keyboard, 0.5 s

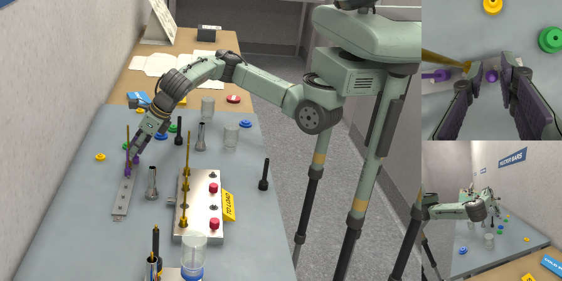R -174 659 1146, -46 88 9, 18 0 98, 22. Base. Camera 715, 3 47 88, 100 -7 0

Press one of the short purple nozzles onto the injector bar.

> x22
